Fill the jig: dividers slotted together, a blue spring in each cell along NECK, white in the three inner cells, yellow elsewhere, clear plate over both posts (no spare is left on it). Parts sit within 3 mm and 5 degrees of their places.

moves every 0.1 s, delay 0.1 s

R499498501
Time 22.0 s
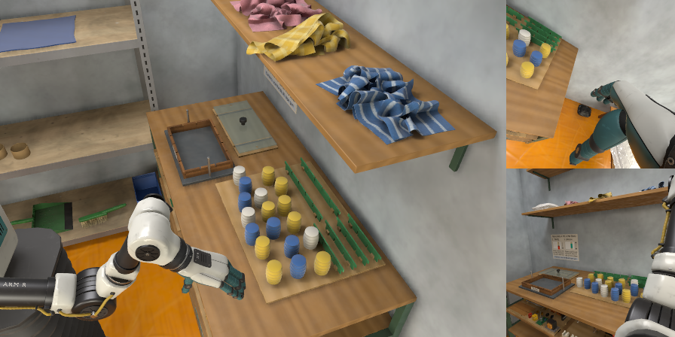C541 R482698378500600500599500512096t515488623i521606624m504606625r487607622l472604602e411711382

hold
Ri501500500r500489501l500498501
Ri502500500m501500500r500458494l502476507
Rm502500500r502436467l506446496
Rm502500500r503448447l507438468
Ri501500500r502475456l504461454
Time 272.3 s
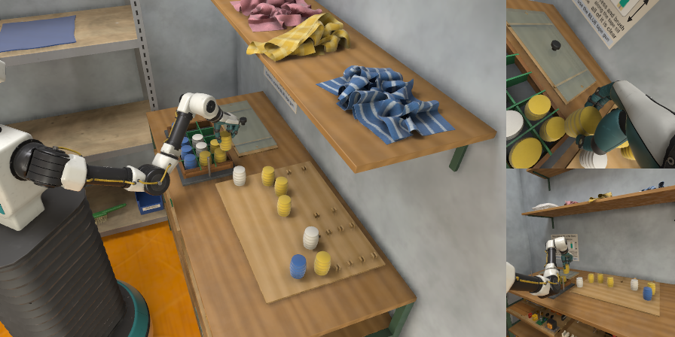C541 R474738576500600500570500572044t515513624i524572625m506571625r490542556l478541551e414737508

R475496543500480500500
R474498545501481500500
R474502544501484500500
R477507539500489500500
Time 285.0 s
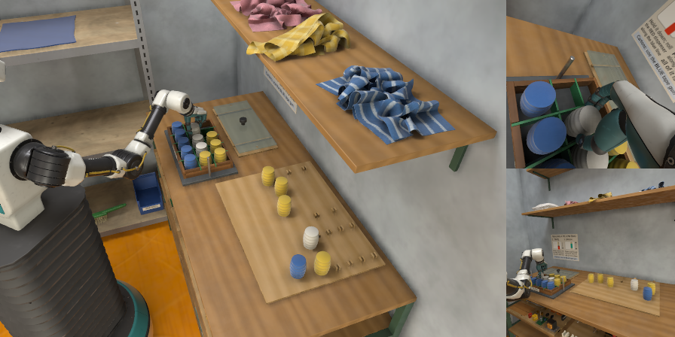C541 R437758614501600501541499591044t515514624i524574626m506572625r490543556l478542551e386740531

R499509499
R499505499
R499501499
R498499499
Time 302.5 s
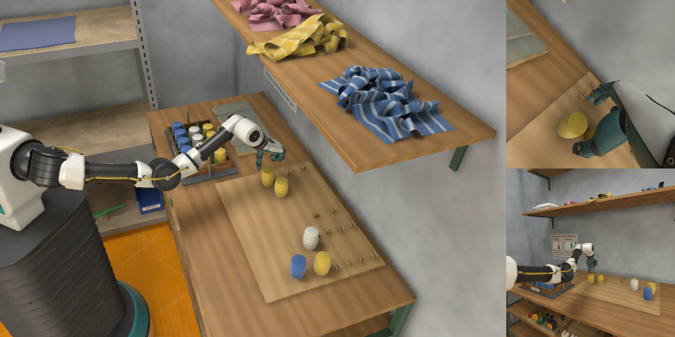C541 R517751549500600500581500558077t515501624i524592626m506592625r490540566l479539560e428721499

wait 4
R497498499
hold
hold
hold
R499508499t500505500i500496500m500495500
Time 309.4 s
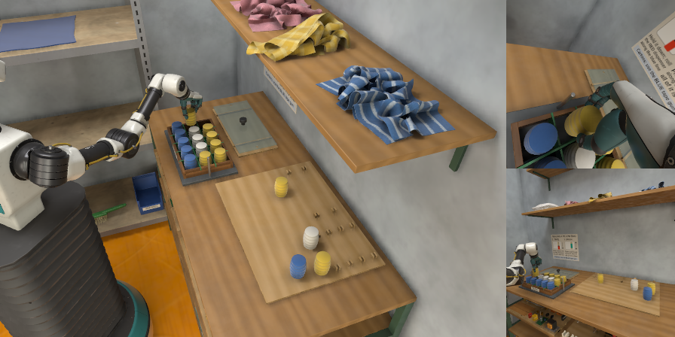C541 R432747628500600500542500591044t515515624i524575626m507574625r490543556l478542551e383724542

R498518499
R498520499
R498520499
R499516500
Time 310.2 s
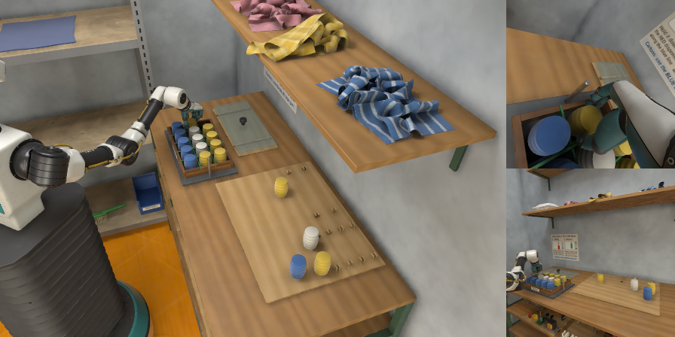C541 R431761628500600501542499591044t515515624i524575626m507574625r490543556l478542551e381731539

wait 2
Rt501508499i500496499m500496499
Rt500499500i500499500m500499500
Rt500498500i500502500m500502500
Rt500496500i500504500m500504500
Rt500491500i500512500m500513500r500499502l500499501
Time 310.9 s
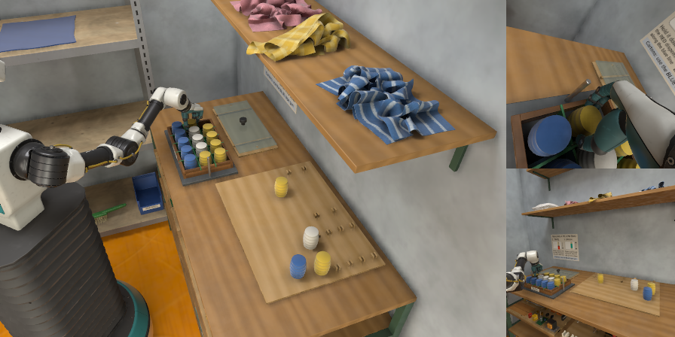C541 R432762628500600501542499591048t515513624i524576626m507575625r490543556l478542551e381731539

Rt500485500i500517500m500518500r500497503l501498505
Rt500490500i500513500m500514500r500499505l500499503
Rt500496500r500499503l501499506
Rm499501500r500501505l501499504
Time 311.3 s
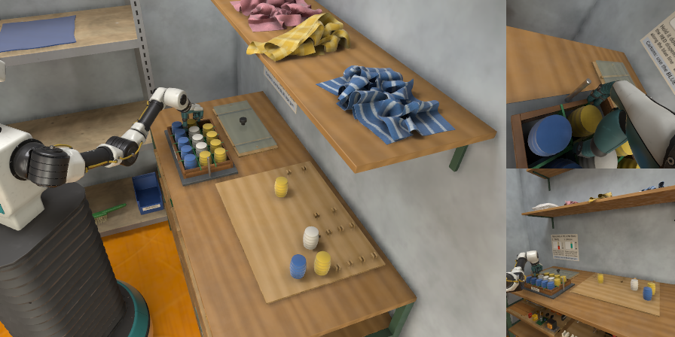C541 R432762628500600501542499591076t515501624i524591626m507591625r490541559l478540554e381731539

Rr500499505
R498494500r500499505l500500502
R498488500l500500501
R498479499
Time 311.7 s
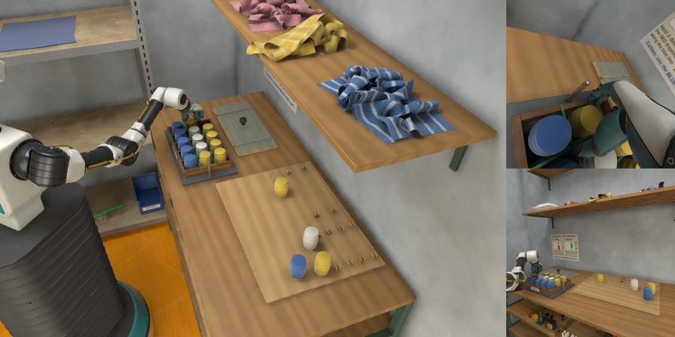C541 R431761628500600501542499591077t515501624i524592626m506592625r490540565l479539559e381731539

R499473499
R499470499
R499470499
R499476499
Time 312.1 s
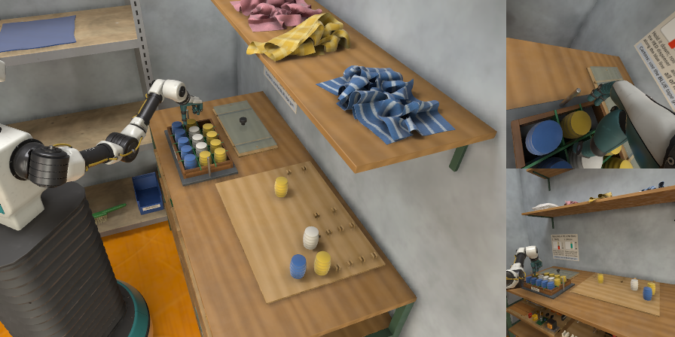C541 R431753628500600501542499591077t515501624i524592626m506592625r490540566l479539559e382728541

R498486499
hold
hold
hold
B502501499
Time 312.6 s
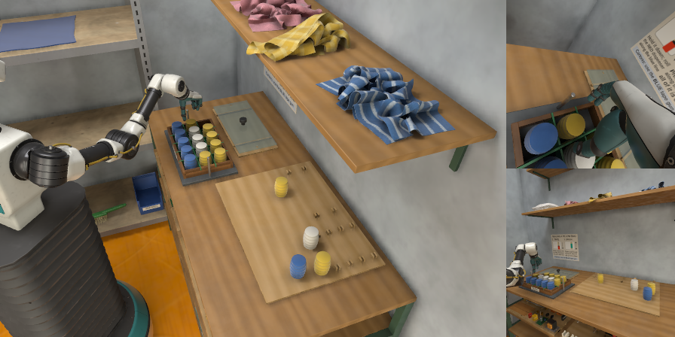C541 R431747628500600501542499591077t515501624i524592626m506592625r490540566l479539559e382725542

B507504498
R499499501 B514508495
B521512493
B528515491
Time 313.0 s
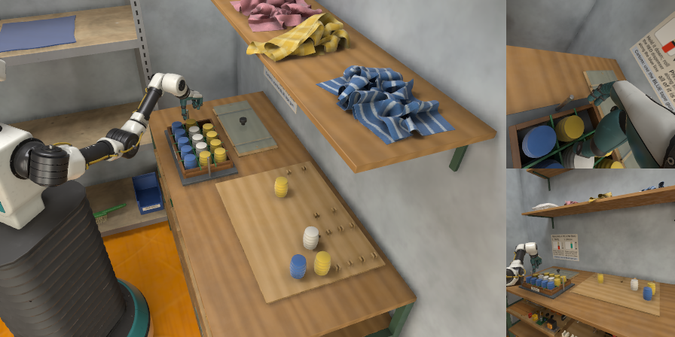C541 R432746630500600501542499591077t515501624i524592626m506592625r490540566l479539559e382725545

B534518489
B539521486
B541522486
B543523485
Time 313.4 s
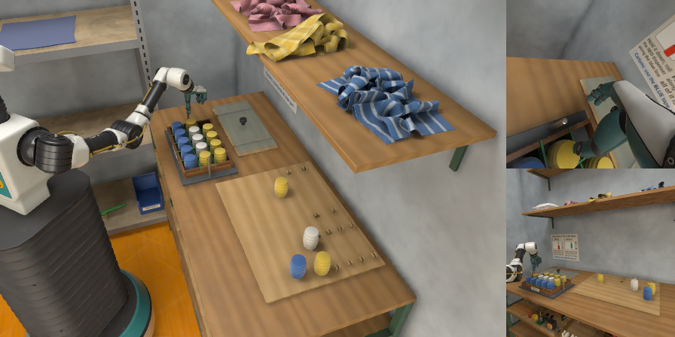C541 R436747643500600501546499589077t515501624i524592626m506592625r490540566l479539559e383725559

B544524485
B544524485
B541522486
B537520487
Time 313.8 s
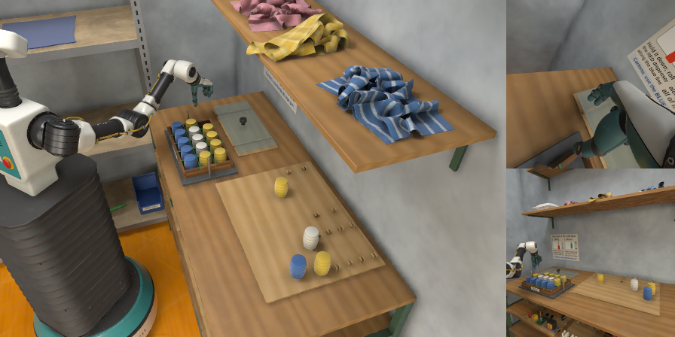C541 R441747659501600501550499587077t515501624i524592626m506592625r490540566l479539559e385725577

B534518488
B528515491
B521512493
B514508495
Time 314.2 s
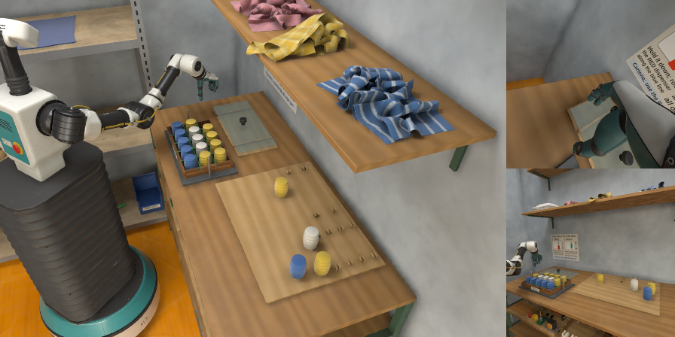C541 R446747670500600501552499585077t515501624i524592626m506592625r490540566l479539559e387725591

B507503497
hold
hold
hold
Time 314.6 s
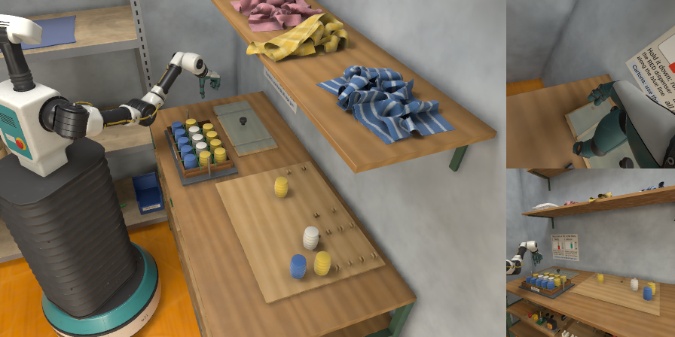C541 R447747674501600501553499585077t515501624i524592626m506592625r490540566l479539559e388726595

hold
hold
hold
hold
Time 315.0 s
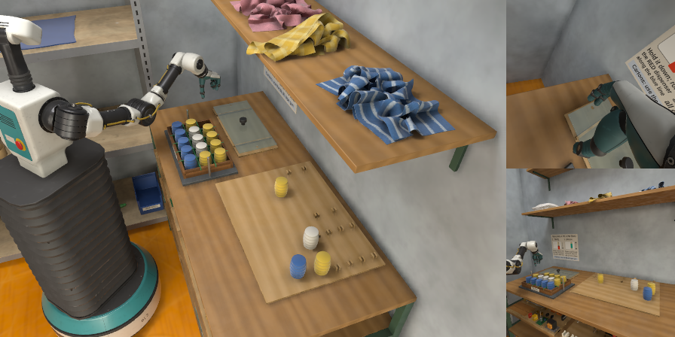C541 R448747674501600501553499585077t515501624i524592626m506592625r490540566l479539559e388725595

hold
hold
hold
R503498492
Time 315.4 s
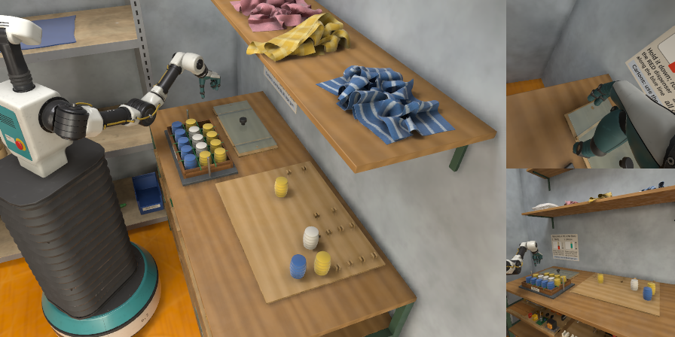C541 R448747674501600501553499585077t515501624i524592626m506592625r490540566l479539559e388725595

R508498483
R513499473500501500500
R517500466500503500500
R522499457500505500500
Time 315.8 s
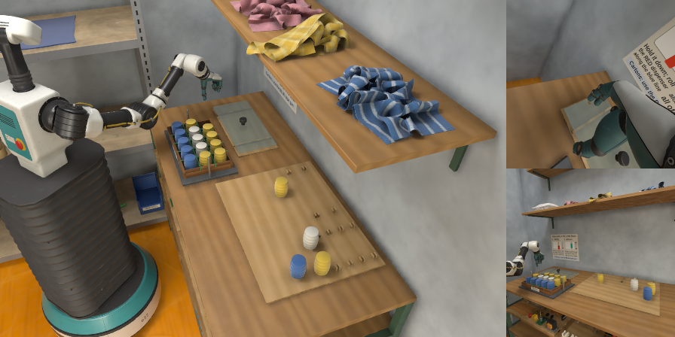C541 R450747670501600501554499584077t515501624i524592626m506592625r490540566l479539559e390728592

R525499451500506500500
R526499448500507500500
R527500448500508500500
R527500448499508500500
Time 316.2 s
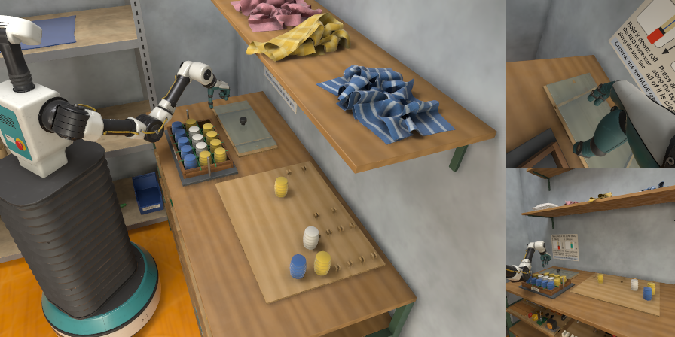C541 R461747650501600501560499580077t515501624i524592626m506592625r490540566l479539559e397737581

R527500448499508501500
R527499448500508501500
R528499447500508500500
R527499447500507500500
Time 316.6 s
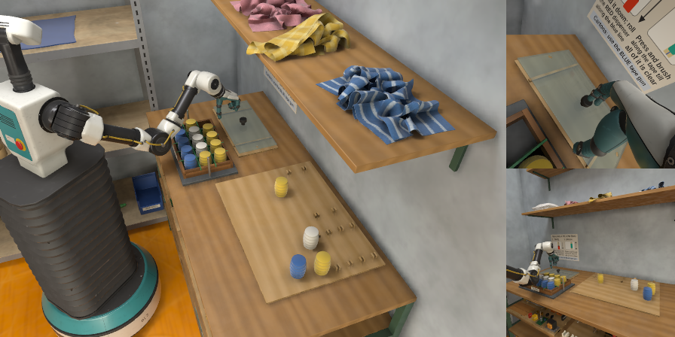C541 R473748629500600501569499572077t515501624i524592626m506592625r490540566l479539559e407741565

R527499448500507500500
R527499448500508500500
R527500448499508500500
R527499448499508500500
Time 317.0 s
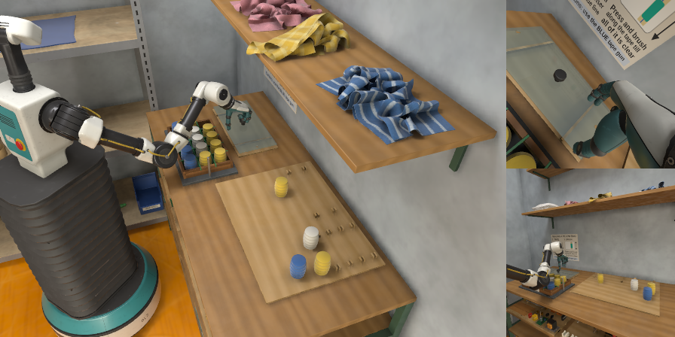C541 R485749609500600501576499565077t515501624i524592626m506592625r490540566l479539559e416741546

R527499448500508500500
R527499447500508500500
R527499447500508500500
R527499448500508500500
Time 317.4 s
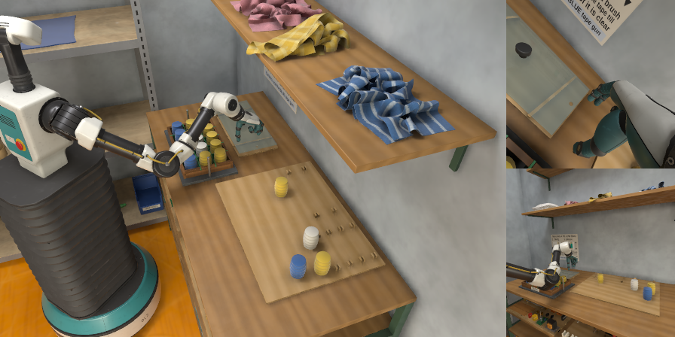C541 R497749588500600500583500556077t515501624i524592626m506592625r490540566l479539559e422735526

R527499448500508500500
R527499448500508500500
R528499447500508499500
R528499447500508499500
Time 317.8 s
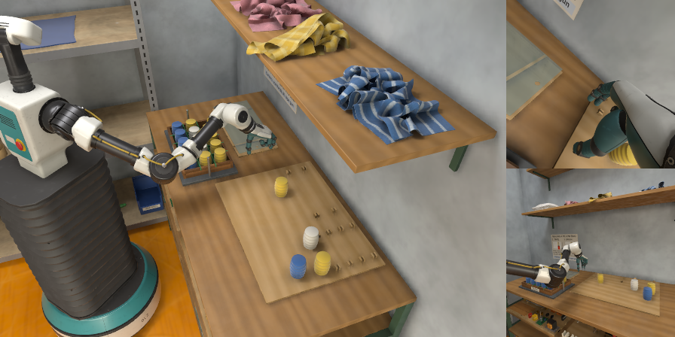C541 R507750570500600500588500548077t515501624i524592626m506592625r490540566l479539559e425725510

R527499448500508500500
R524499452500506500500
R520499458500504500500
R516499466499503499500
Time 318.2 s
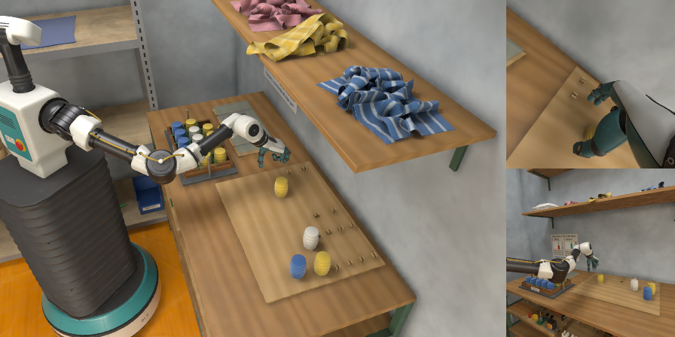C541 R521750547499600500593500538077t515501624i524592626m506592625r490540566l479539559e427717503

R513498473
R509499479
R506499485
R502499492
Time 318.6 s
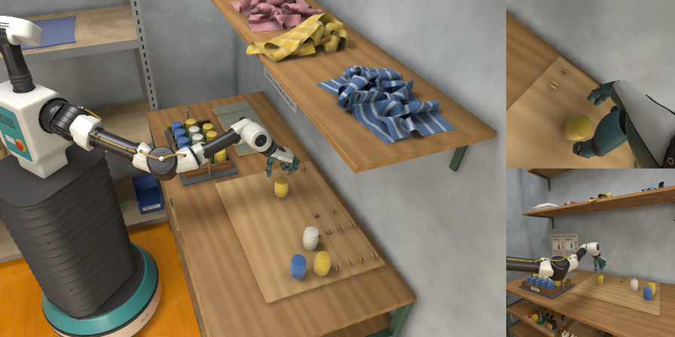C541 R528750536500600500594500535077t515501624i524592626m506592625r490540566l479539559e428715505

R499498497500500500500
R497498499
hold
hold
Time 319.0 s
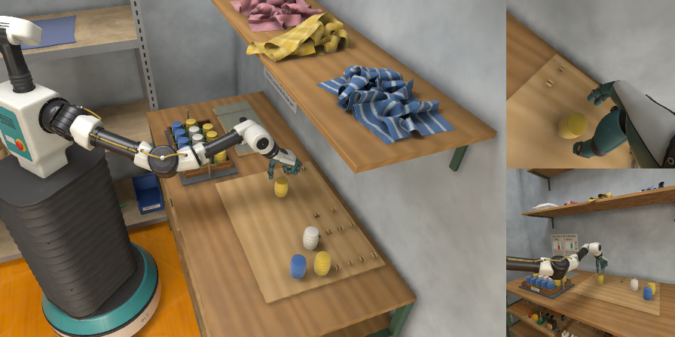C541 R529751534500600500594500535077t515501624i524592626m506592625r490540566l479539559e428715507

R498509500t500505500i500496500m500495500
R498520499
R498525499t500505500i500496500m500495500
R498521499t500505500i500496500m500495500
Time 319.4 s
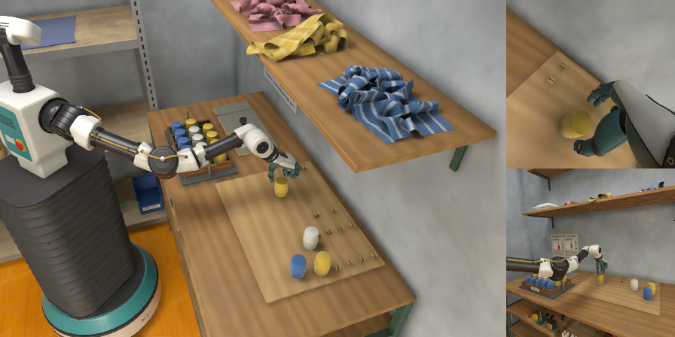C541 R529756533500600500594500535069t515505624i524589626m506588625r490540566l479539559e428717508

R498516501t500504500i500496500m500495500
R497511500t500504500i500496500m500495500
R497504500t500504500i500496500m500495500
Rt500504500i500495500m500495500
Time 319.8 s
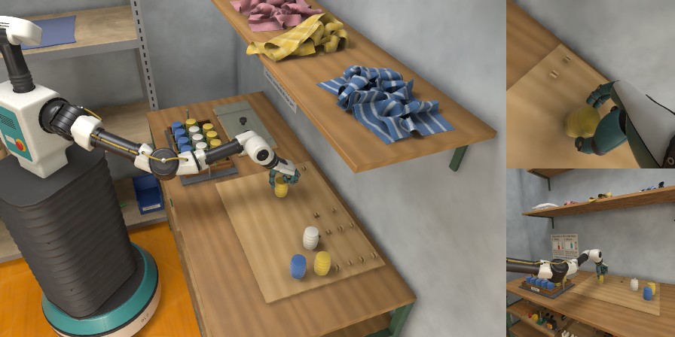C541 R529763534500600500594500535059t515510624i524585626m506583625r490540566l479539559e427720509

Rt500504500i500495500m500495500
Rt500504500i500495500m500495500
Rt500504500i500495500m500495500
Rt500504500i500495500m500495500
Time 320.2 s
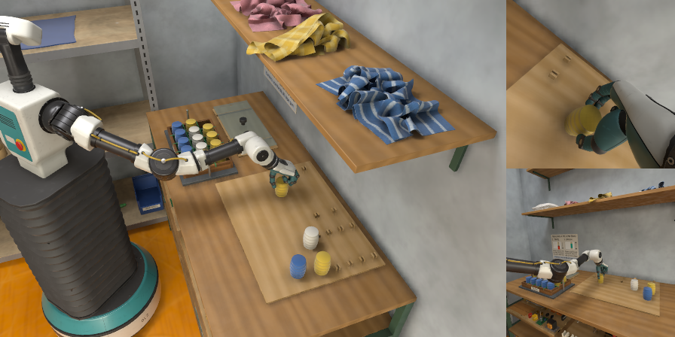C541 R529763534500600500594500535049t515514624i524579626m506576625r490540566l479539559e427720509

Rt500499500i500494500m500499500
Rt500501500i500499500m500499500
Rt501508499i499498499m500497499r500500499
Rt501515498i499496499m500494498r500500497l500500497
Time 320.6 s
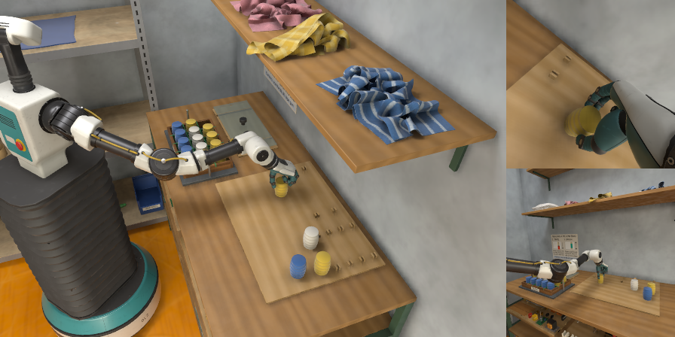C541 R529763534500600500594500535047t515513625i524575626m506575626r490540566l479539559e427720509

Rt501516498i499493499m500493498l501500497
Rr500500497
Rt500515498i499492499m500492498r500500497l501501498
Rl500500498
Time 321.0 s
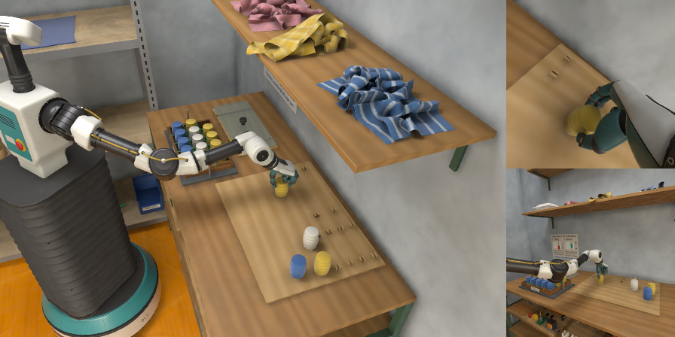C541 R529763534500600500594500535044t515516624i524576625m506574625r490540562l479540556e427720509

Rr500500497l500500498
R496498500t501515498r500500497l500500498
hold
Rr500501497l500501498
hold
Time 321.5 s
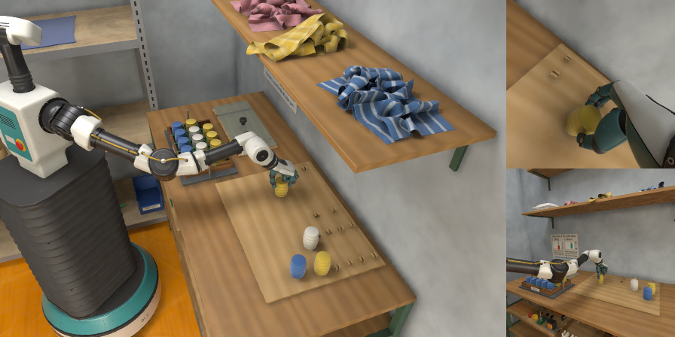C541 R529763534500600500594500535044t515516624i524575625m506574625r490540559l479540554e427720508

hold
R495489501r499501499l500501499
R493479504
R488471511
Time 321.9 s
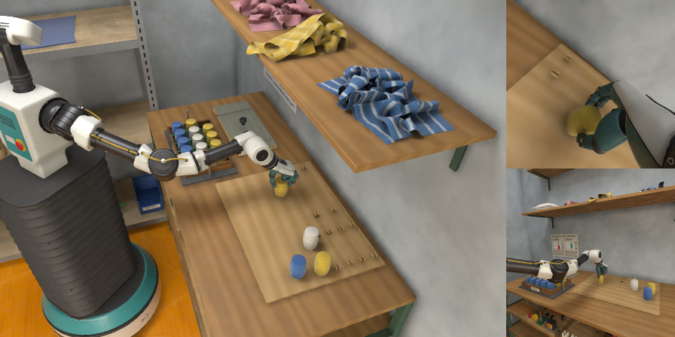C541 R529762534500600500594500535044t515516624i524575625m506574625r490541557l478541552e427719508

R481470520500499499500r500502499
R472474531500496500500
R464479541501493500500
R460485546501490500500
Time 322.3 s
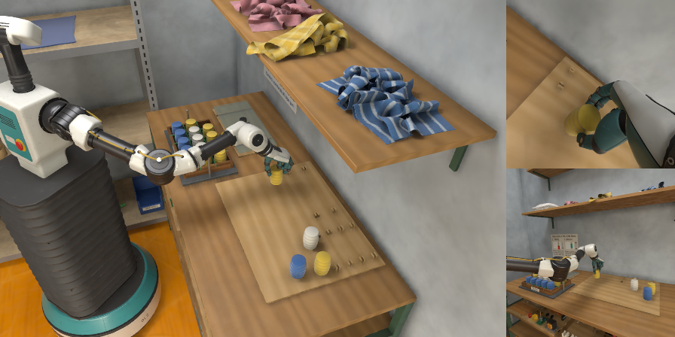C541 R523752541501600499593499537044t515516624i524575625m506573625r490543556l478542551e426714499

R459489548500489501500
R459491548500488501500
R460491548501487501500
R461491547501487500500
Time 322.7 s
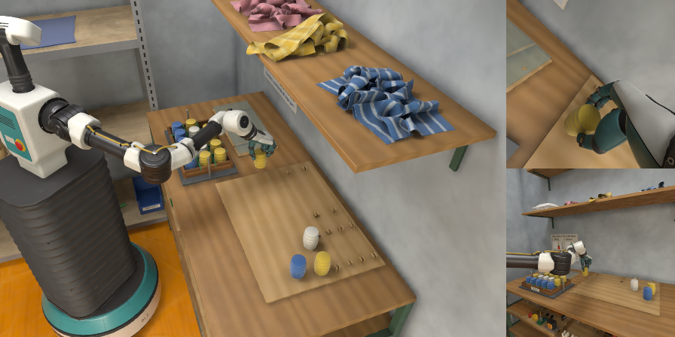C541 R507748560500600500587500550044t515516624i524575625m506573625r490543556l478542551e425706493

R461491547501487500500
R461491548500487500500
R461491548500487500500
R461491549500487500500
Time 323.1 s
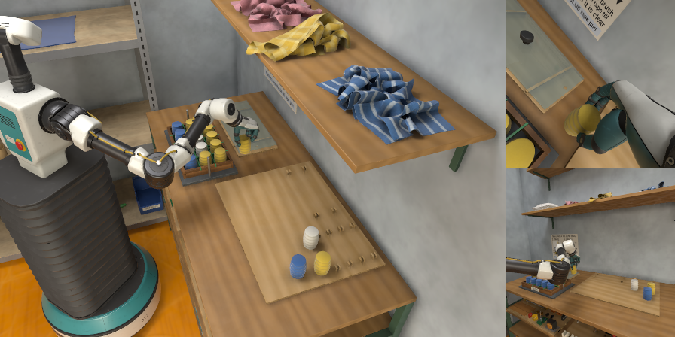C541 R491745578501600500576499564044t515516624i524575625m506573625r490543556l478542551e425720501

R462491547500487500500
R461491547500487501500
R461491547500487500500
R461491547500487500500
